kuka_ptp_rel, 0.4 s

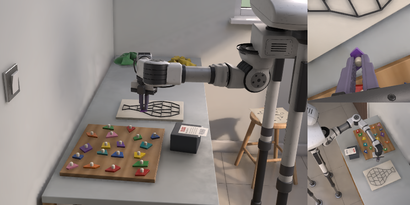R joints -15 94 99 102 88 80 23, 653 -294 82, 0 0 -100, -94 33 0, 11. Torso joints 613. Base. Camera 579 1520 851, 2 -92 -38, -100 -2 2

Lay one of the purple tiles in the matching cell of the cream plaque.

PTP_REL {A1 9.41, A2 -0.54, A3 0.43, A4 -10.17, A5 -1.18, A6 0.01, A7 -36.11}
GRIP(6.1)
